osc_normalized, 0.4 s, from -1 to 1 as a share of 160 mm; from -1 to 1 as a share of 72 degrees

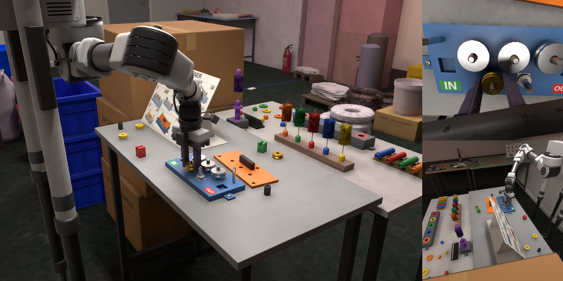R 499 -116 38, 0 0 -100, 25 -97 0, 35. Base. Camera -27 -1035 550, 50 78 -38, 84 -55 0

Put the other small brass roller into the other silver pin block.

[0.001, 0.000, 0.034, 0.000, 0.000, 0.000, 0.10, 0.000, 0.000, 0.000]
